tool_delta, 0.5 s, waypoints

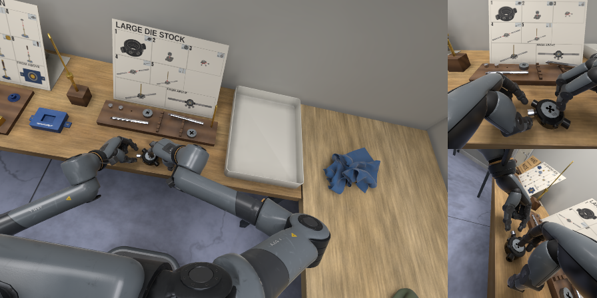R -76 826 375, -7 99 9, -77 -11 62, 61, tips 17 8 124, 27 85 125, 6 85 125, -13 40 67. L -181 847 402, 58 81 11, 20 -1 -98, 13, tips 17 -26 124, 25 -67 125, 6 -43 75, -13 -41 66. Base. Camera 882, 16 87 47, 98 -18 0

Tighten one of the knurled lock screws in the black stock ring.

R500500500500500500501t500500500i500500500m500500500r500500500 L500501498500500500501t500500500i500499500m500499499r500500500 B500500500
